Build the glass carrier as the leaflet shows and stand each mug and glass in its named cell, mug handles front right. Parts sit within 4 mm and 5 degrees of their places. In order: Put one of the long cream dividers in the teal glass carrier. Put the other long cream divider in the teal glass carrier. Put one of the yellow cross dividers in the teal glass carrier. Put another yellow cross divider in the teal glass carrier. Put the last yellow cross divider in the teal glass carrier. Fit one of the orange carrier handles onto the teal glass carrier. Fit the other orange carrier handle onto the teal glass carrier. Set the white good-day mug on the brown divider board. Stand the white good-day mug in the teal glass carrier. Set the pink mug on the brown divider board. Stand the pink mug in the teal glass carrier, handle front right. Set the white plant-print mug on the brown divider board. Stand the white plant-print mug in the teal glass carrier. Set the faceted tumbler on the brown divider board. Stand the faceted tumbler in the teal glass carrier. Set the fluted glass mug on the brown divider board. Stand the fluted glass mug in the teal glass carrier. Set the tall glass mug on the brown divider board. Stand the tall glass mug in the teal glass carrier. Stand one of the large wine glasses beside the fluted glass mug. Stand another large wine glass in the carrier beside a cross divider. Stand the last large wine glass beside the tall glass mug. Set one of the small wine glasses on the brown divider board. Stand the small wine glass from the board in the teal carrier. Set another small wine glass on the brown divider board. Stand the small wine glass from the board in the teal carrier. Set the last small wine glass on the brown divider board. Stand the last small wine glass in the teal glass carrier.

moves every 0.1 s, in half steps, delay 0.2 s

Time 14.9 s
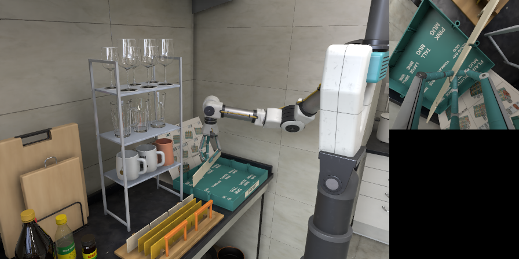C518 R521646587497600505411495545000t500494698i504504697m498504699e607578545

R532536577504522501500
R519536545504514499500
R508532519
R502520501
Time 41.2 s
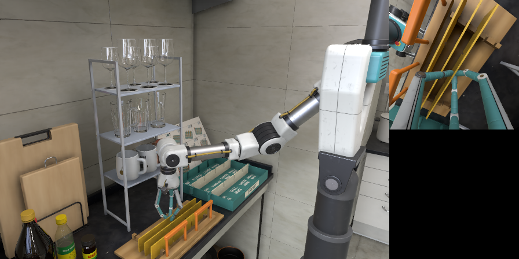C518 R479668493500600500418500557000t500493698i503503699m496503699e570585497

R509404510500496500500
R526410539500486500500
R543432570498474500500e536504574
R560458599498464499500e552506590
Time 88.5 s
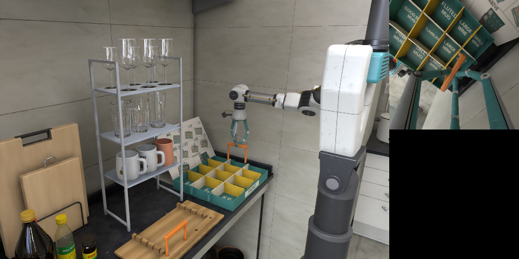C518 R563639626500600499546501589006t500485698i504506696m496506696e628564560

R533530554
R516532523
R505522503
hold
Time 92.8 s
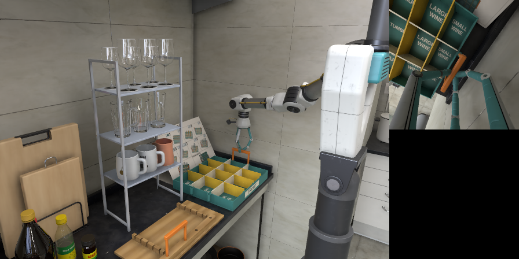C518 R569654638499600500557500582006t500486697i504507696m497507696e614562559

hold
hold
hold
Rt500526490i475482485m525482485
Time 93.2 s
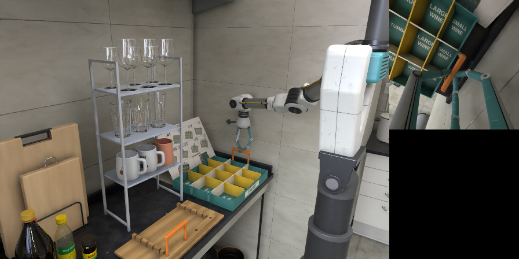C518 R569654638500600500557500582006t500486697i504507696m497507696e616562559

Rt500509497i491494496m509494496
Rt500499500i501500500m499500500
R501492496t500499500i501500500m499500500
Rt500499500i501500500m499500500
R501494494t500499500i501501500m499501500
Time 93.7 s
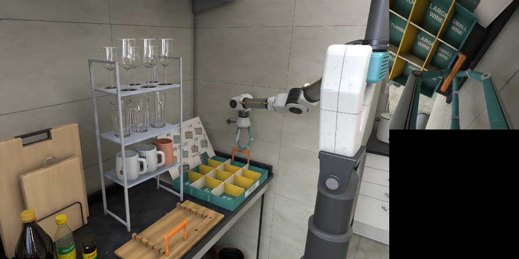C518 R569653638500600500557500582011t500483698i506508697m495508697e616562559

Rt500495500i507503500m494503500
Rt500491501i514505502m487504502
Ri513503502m488503502
Rt500497501m492502502
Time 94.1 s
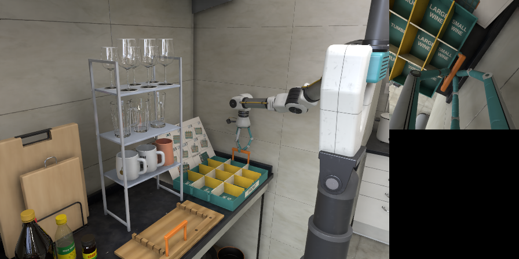C518 R569653638500600500557500582024t500478698i513511697m488511698e616562559

R503494493t500501501i503500501
R503478493m498500501
R500458492
R492438475500494500500m499500500
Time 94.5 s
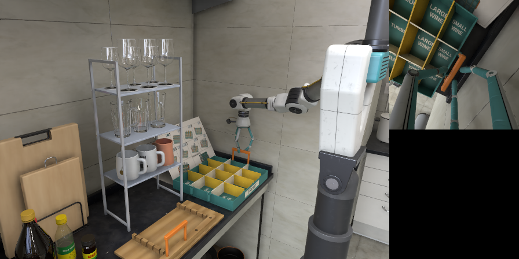C518 R569651638500600500557500582035t500476700i521512699m480512700e616562559

R480432451500488500500
R466450418500480500500
R456474393500474500500
R449494379498472500500e537532483
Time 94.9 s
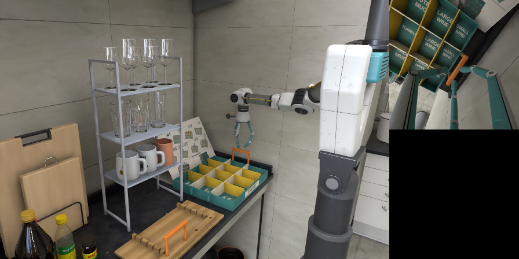C518 R566642632499600501552499585036t500476700i521512699m479512700e625564560

R446500375498470500500
R444502376498470500500
R444502376498470500500
R444502377498470500500
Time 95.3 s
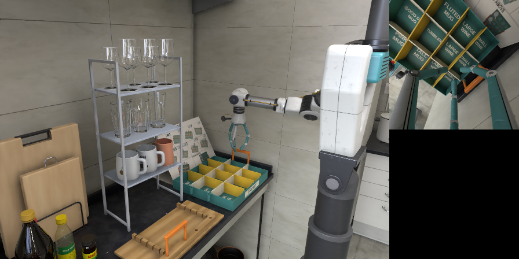C518 R556642611499600501536499593036t500476700i521512699m479512700e632571556

R444500376498470500500
R444502376498470500500
R444500377500470500500e482520484
R444502377500468498500
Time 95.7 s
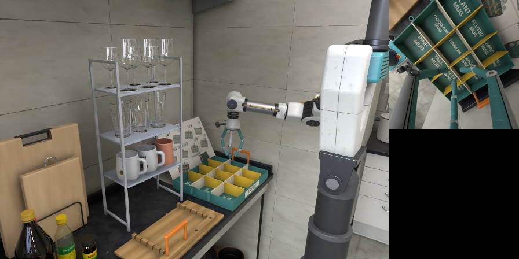C518 R546643589499600501518500598036t500476700i521512699m479512700e631576552

R444500377500468500500
R444502376498470500500
R446502377498470500500
R444502377500470500500
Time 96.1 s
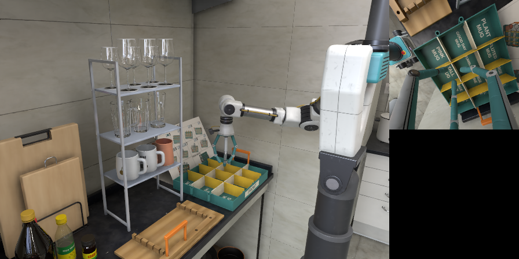C518 R536643568499600501499499600036t500476700i521512699m479512700e626580548

R444500377500470500500
R444500377500470500500e448514473
R444500377500470500500
R446502377500470500500
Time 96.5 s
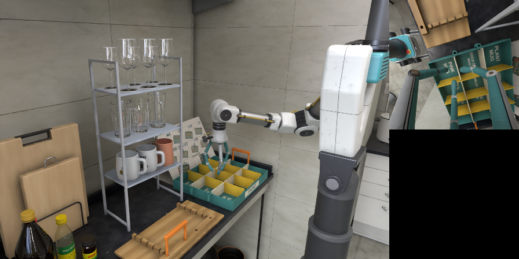C518 R526644546499600500481499598036t500476700i521512699m479512700e618584543

R444502377500470500500
R444502377500470500500
R444500377500470500500
R444502377500470500500e433504458
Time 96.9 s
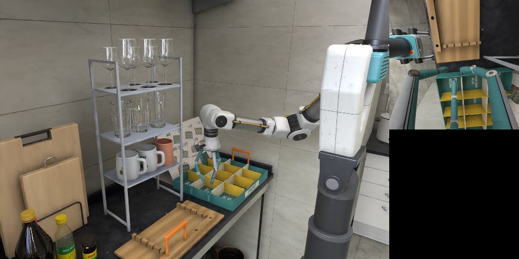C518 R517645525499600500463499593036t500476700i521512699m479512700e607587536

R444502377500468500500e432500456
R444502377500468500500e431498453
R446502377498470500500e430496447
R444500377498470500500
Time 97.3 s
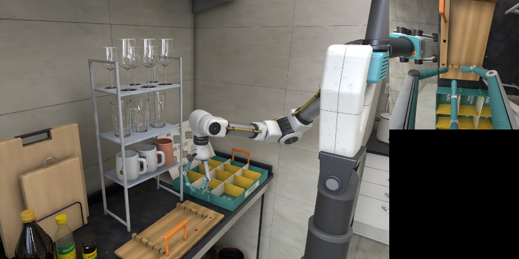C518 R506646501500600500444500583036t500476700i521512699m479512700e594587527

R444500377500470500500
R444502376500470502500
R444502377500470502500
R448502385500472502500
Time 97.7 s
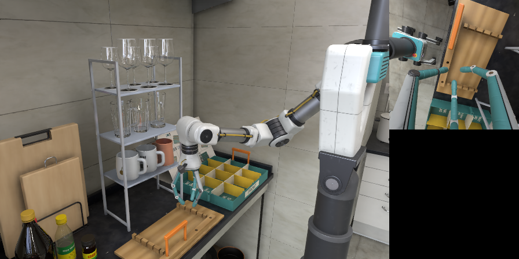C518 R496646480500600500430500571036t500476700i521512699m479512700e581586516

R455500398500474500500e441476442
R465500422500480500500
R477500446500486502500
R489500470
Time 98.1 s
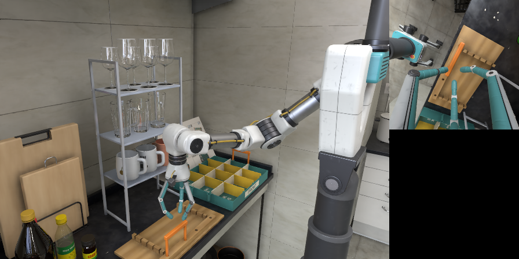C518 R488647464500600501420500561036t500476700i521512699m479512700e570582505

hold
R501498496498500500500
hold
hold
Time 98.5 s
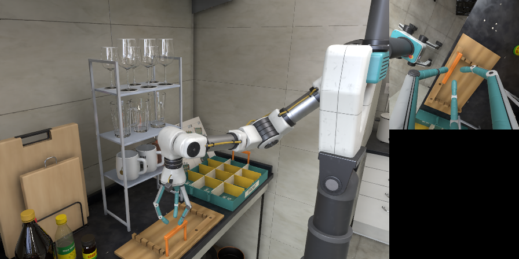C518 R487647461499600500419499558036t500476700i521512699m479512700e569582502

hold
hold
R500498500
R500500502
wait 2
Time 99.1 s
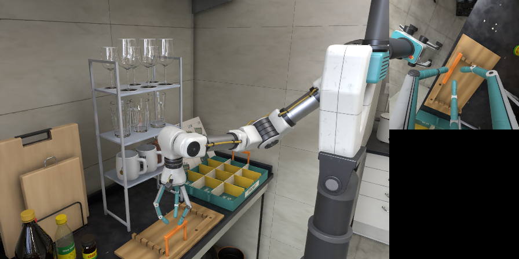C518 R487647461499600500419500558036t500476700i521512699m479512700e569582503

hold
R507510496502498500500
R511520493
R511534493
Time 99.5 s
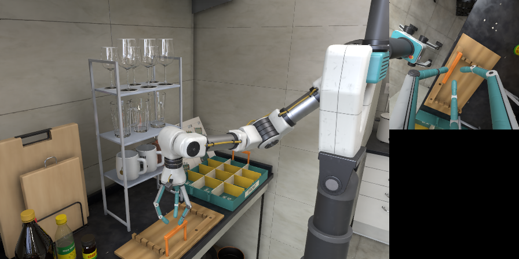C518 R487647461499600500419500558036t500476700i521512699m479512700e569582503

R505538495
R501536498
R501528498
R500516498
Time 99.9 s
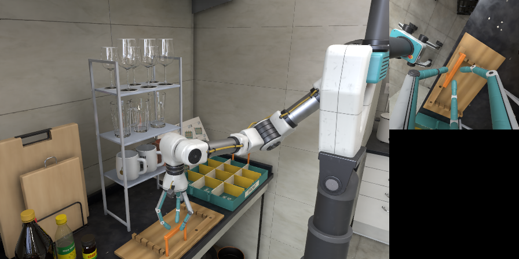C518 R488654461500600501418500558036t500476700i521512699m479512700e570584501

hold
hold
Rt500503500i498498500m503498500
R501498498t500509500i493496500m507495500
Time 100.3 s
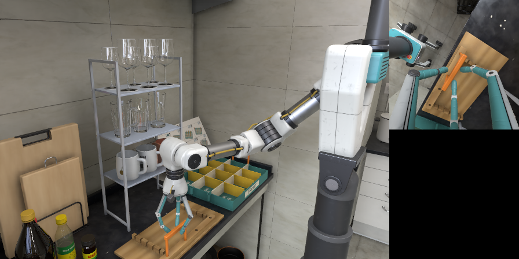C518 R488656461500600500418499558036t500476700i521512699m479512700e571584501

Rt500512500i490494500m510494500
Rt500509497i489494496m511493496
Rt500520492i474485488m526485488
Rt500532484i462477478m538476477
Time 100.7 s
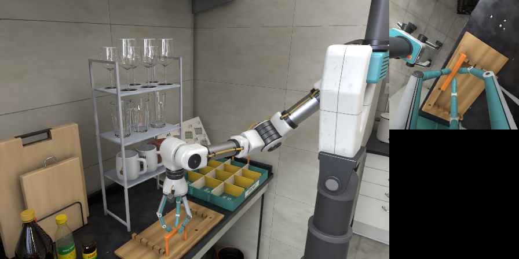C518 R488656461500600500418499558018t500485700i513508699m487508700e571584501

Rt500535484i466476480m535476479
Rt500536483i471475482m530475481
Rt500535484i472474482m529473481
Rt500533485i472473482
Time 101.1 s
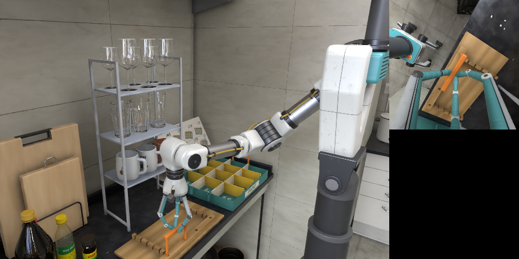C518 R488656461500600500418499558007t500487697i504507696m496507696e571584501

Rt500534485i473473482m529472481
hold
R501496498i474472482m527472481
R501478498
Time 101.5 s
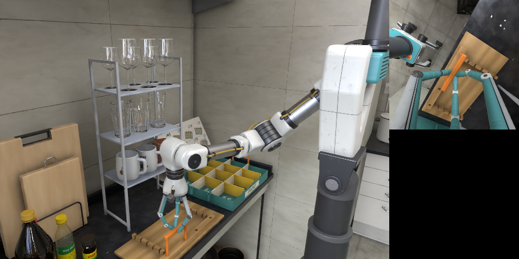C518 R488656461500600500418499558007t500486698i504507696m496507696e571584501

R501456498
R502422500500498500500t500535484i475472482m526471481
R509404504500494498500e488478527
R526414523500480498500i476472483m525471482
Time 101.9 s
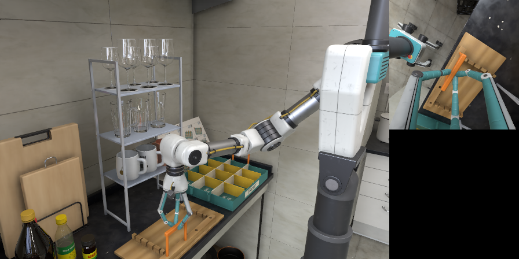C518 R489650461499600500418499557006t500486698i504506696m496506696e570583502

R545444541500466498500
R556472557500458500500i478472483m524471482
R561488560500454500500
R562496561501452498500i479471484m523471483
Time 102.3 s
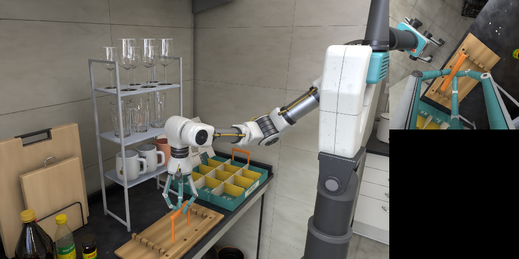C518 R495638467499600500410499543006t500485698i504506696m496506696e573581512

R561500560501452498500
R558500562501452498500i480471484m521470483
R554500563500454498500e550480574
R547498569500454498500t500537483i481471485
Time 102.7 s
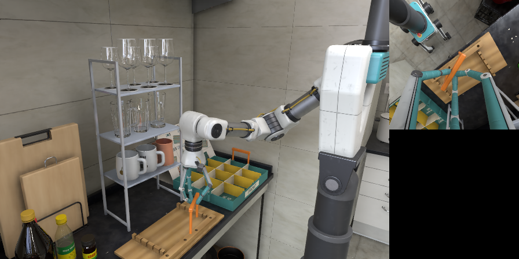C518 R505638478499600500401499515006t500485698i504505696m496505696e582581525

R540498575500454498500m520470484
R534498582500452500500
R527498588500452500500i483471486m519470484
R515498597500454500500
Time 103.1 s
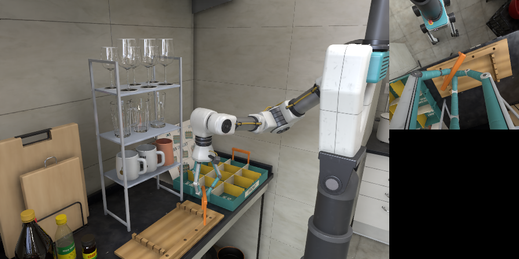C518 R513638491500600500401500486006t500484698i504504696m496504696e591576538

R506500605500454498500i484471486m518470485
R494498614501454498500
R488498622502452500500
R482496625500452500500
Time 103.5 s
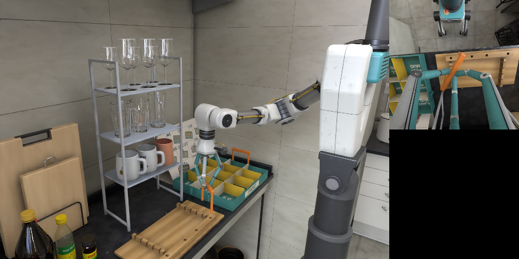C518 R515638510500600500409500459006t500484698i505504696m496504696e598570548

R483498627500452500500
R482496625500454500500
R482498623502454501500
R483508613502458501500
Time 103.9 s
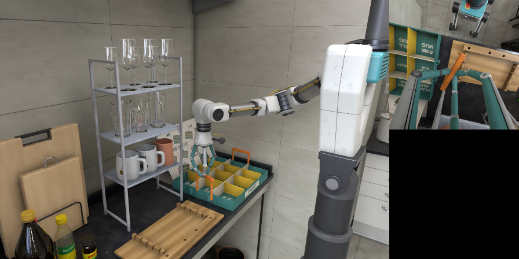C518 R511638533500600500425500434006t500483698i505504696m496504696e600562554

R488518597502464501500
R492528562500476500500
R496530528
R499522502t500539482m517470485
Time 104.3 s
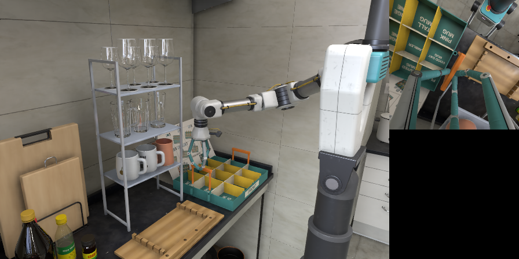C518 R509642552500600499442500418006t500483698i505504696m496504696e600558557

R501510496
R501500496502500501500
R501498498
hold
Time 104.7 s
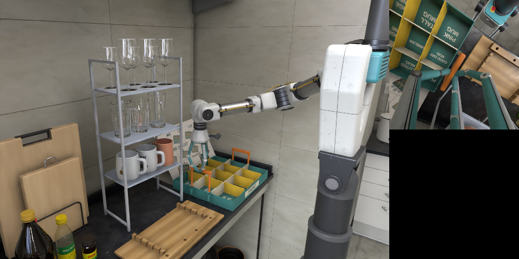C518 R509645552500600500443500418006t500483698i505504696m496504696e600559556

hold
R500496500493500504500
R500496502487502505500
R500502502487502505500
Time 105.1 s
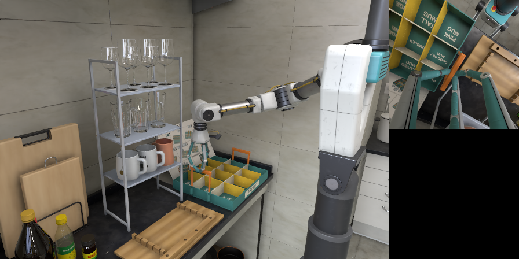C518 R508645552499600498443498418006t500483698i505504696m496504696e600559556

R500510500
R499516496
R499518496
R501524496
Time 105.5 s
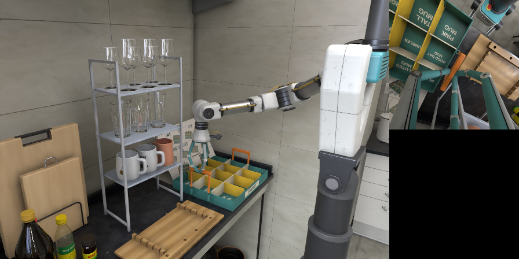C518 R508646552497600493442493419006t500483698i505504696m496504696e602560556

R501528498e495506495
R501538498
R501542498t500537485i466480479m534479479
R504542499
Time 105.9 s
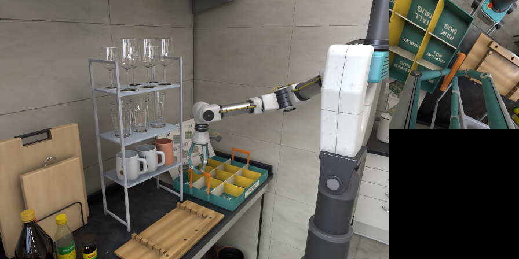C518 R508648552496600494442493419006t500484697i505504696m496504696e601560556

hold
R506538499
hold
hold
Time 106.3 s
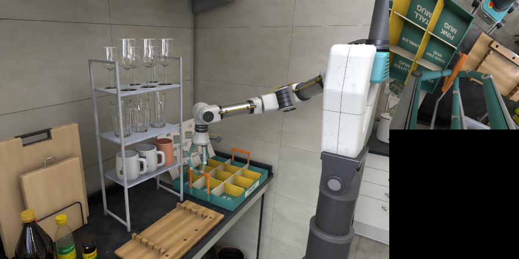C518 R508648552496600494442493419007t500488696i504508696m497508696e600560555

R503530497503500495500
R503524497506500492500
R503514495508500492500
R503506495506500492500
R504510493505500495500
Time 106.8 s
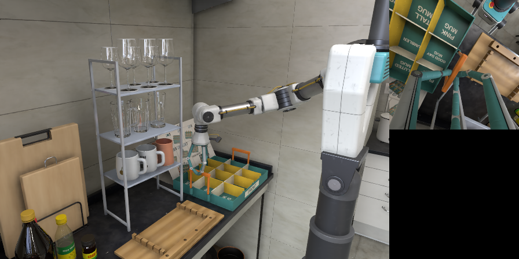C518 R508648552498600497442496419007t500488696i504508696m497508696e599560555

R506514492
R506516492
hold
Rm533475478
